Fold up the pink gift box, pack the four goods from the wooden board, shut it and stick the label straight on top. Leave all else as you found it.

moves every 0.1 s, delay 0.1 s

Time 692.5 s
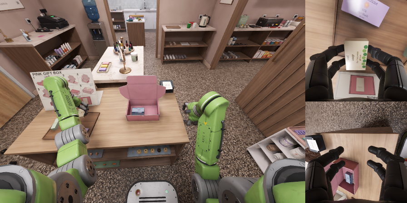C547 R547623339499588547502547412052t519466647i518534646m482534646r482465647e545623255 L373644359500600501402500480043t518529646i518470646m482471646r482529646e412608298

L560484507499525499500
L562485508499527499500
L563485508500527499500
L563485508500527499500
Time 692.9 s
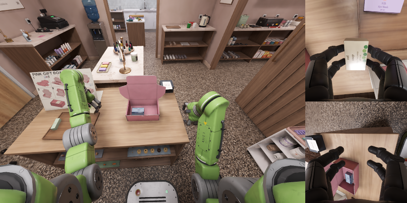C547 R547623339499588547502547412052t519466647i518534646m482534646r482465647e545623255 L397637363499600500401499516043t518529646i518470646m482471646r482529646e424602296

L563486508499527500500
L562489508499526500500
L562493508500526499500
L562498508500526499500
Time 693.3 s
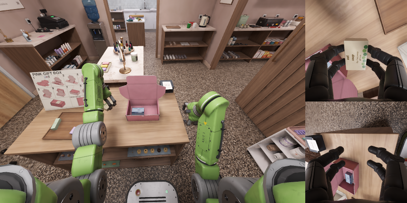C547 R547623339499588547502547412052t519466647i518534646m482534646r482465647e545623255 L424631366499600500415499553043t518529646i518470646m482471646r482529646e437597296

L562503508500526499500
L561506507500526499500
L562507507500526499500
L562506508500526500500
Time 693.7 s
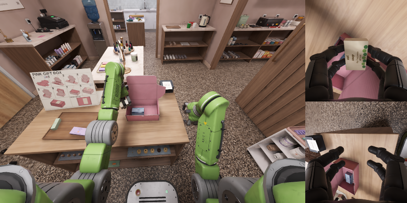C547 R547623339499588547502547412052t519466647i518534646m482534646r482465647e545623255 L451633370500600500442500582043t518529646i518470646m482471646r482529646e448596298

L561506508501526500500
L558506507501525499500
L554506506501523499500
L543504505501518499500
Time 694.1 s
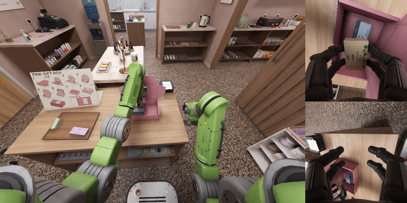C547 R547623339499588547502547412052t519466647i518534646m482534646r482465647e545623255 L477636374499600499478500598043t518529646i518470646m482471646r482529646e460596302

L529502503501512499500
L515501501501507499500
L505500500
hold
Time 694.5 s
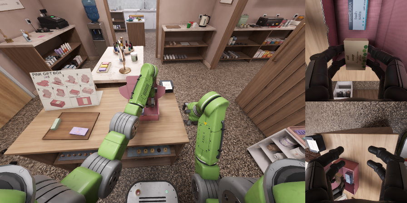C547 R547623339499588547502547412052t519466647i518534646m482534646r482465647e544623255 L490637375499600500497500600043t518529646i518470646m482471646r482529646e467595305

hold
hold
hold
hold
L497500499
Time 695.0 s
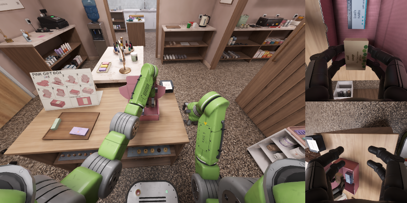C547 R547623339499588547502547412052t519466647i518534646m482534646r482465647e545623255 L491637376500600500499500600043t518529646i518470646m482471646r482529646e467596305

hold
hold
hold
L500505499
